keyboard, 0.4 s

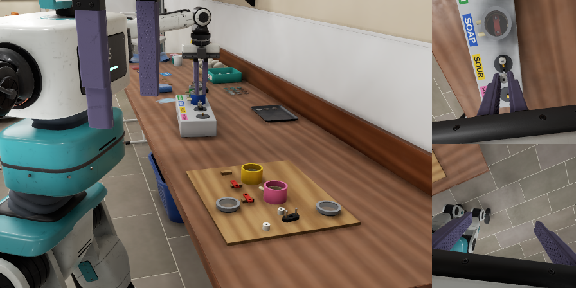R -102 139 515, 0 100 0, -23 0 -97, 128. L -50 394 1592, 0 100 0, 99 0 13, 15. Base. Camera 531, 0 35 94, 100 -1 0

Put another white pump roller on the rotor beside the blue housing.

L> f27 s1 x14
